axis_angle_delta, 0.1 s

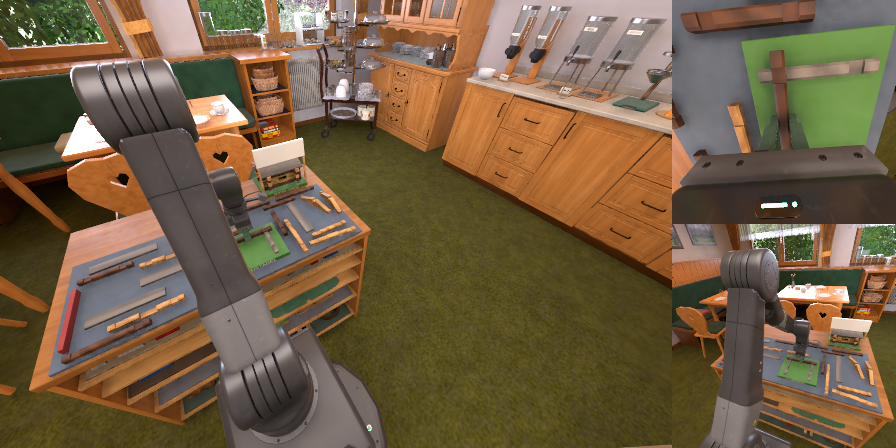R 538 -77 801, 0 0 -100, -100 1 0, 15. Base. Camera -99 -44 1402, 61 -38 -70, -53 -85 0

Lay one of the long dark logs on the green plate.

position: 0.0 0.0 -0.2; rotation: 0.98 0.11 -0.18 0.3; gripper: 3.0
base: 0.0 0.0 0.0
